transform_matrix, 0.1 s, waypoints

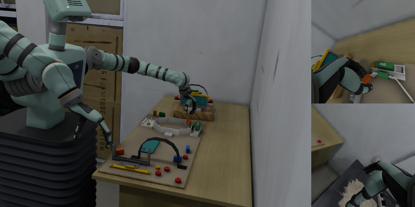R 391 -400 306, 0 0 -100, 100 0 0, 81, tips 13 -10 103, 18 89 104, 3 90 105. L 531 526 110, -8 -20 -98, -61 -77 21, 27, tips 12 -19 105, 17 -59 105, 3 -59 105. Base. Camera 752 -1147 685, -23 92 -30, 96 26 6
right matrix: -0.001 1.000 -0.002 0.391 1.000 0.001 0.000 -0.400 0.000 -0.002 -1.000 0.306; gripper: 0.081; thumb: 0.013 -0.010 0.103; index: 0.018 0.089 0.104; middle: 0.003 0.090 0.105
left matrix: 0.792 -0.605 -0.078 0.531 -0.607 -0.768 -0.202 0.526 0.063 0.208 -0.976 0.110; gripper: 0.027; thumb: 0.012 -0.019 0.105; index: 0.017 -0.059 0.105; middle: 0.003 -0.059 0.105
base: 0.000 0.000 0.000

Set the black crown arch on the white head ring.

right matrix: -0.001 1.000 -0.001 0.391 1.000 0.001 0.001 -0.401 0.001 -0.001 -1.000 0.306
left matrix: 0.819 -0.525 -0.230 0.526 -0.570 -0.697 -0.435 0.431 0.068 0.487 -0.871 0.120; index: 0.017 -0.060 0.106
